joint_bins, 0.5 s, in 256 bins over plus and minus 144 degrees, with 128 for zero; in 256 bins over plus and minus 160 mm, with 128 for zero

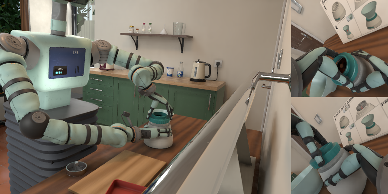R joints 50 18 -68 76 -100 -8 -122, 478 163 72, -16 98 -12, 99 16 0, 81, tips 13 -13 102, 19 94 101, 4 99 99. L joints 68 49 -65 116 95 -140 168, 479 173 119, 0 0 -100, -75 -66 0, 81, tips 12 12 103, 18 -88 104, 3 -86 105. Torso joints 250. Base. Camera 919 -658 417, -52 83 -22, 84 54 6

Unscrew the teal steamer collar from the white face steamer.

128 128 128 128 128 128 129 255 129 102 124 129 146 123 128 140 124 125 135 136 132 125 134 119 225 128 131 127 128 125 127 128 127 128 128 128 128 128
